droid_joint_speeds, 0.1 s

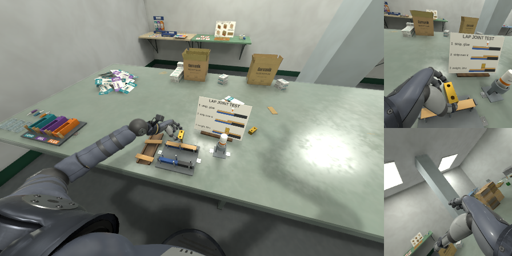R joints 96 47 -37 116 21 -90 114, 540 -277 716, 94 33 -2, 31 -88 37, 96, tips 15 -12 123, 21 106 124, 4 106 125, -13 107 122, -28 104 102. L joints 16 55 -25 111 58 -44 54, 541 219 106, 10 -66 -74, -99 -15 0, 35, tips 14 -13 124, 15 -80 125, 6 -45 63, -10 -43 56, -22 -42 51. Torso joints 696. Base. Head 17 45. Camera 128 25 610, 67 21 -71, 30 -95 0

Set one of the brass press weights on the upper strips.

[0.00, 0.00, 0.00, 0.00, 0.00, 0.00, 0.00, 0.00, 0.000, 0.000, 0.000, 0.000, 0.000, 0.000, 0.000, 0.000, 0.000, 0.000, 0.000, 0.000, 0.000, 0.000, 0.000, -0.11, 0.09, -0.03, -0.03, 0.31, 0.19, -0.40, 0.80, 0.000, 0.000, 0.000, 0.000, 0.000, 0.000, 0.000, 0.000, 0.000, 0.000, 0.000, 0.000, 0.000, 0.000, 0.000, 0.000, 0.000, 0.000, 0.00, 0.00, 0.00]
